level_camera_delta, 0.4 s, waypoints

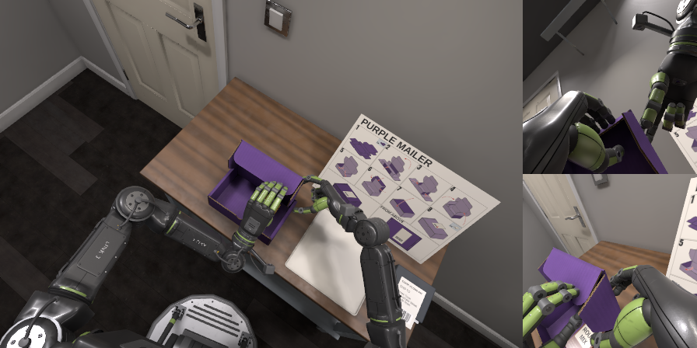R 162 797 302, -80 59 11, 15 2 99, 67, tips 15 6 125, 24 88 125, 6 87 125, -10 40 66, -21 39 60. L 109 785 305, 55 13 83, -8 99 -10, 34, tips 15 -24 124, 21 -73 125, 5 -73 125, -12 -70 121, -28 -70 109. Base. Camera 1810, 6 91 42, 100 -7 0

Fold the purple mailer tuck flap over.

R498497497500501500499t500500500i500499500m500500500r500499499l499500499 L507516511496500502493t500500500i500507501m499507500r500501500l500500500 B500501500
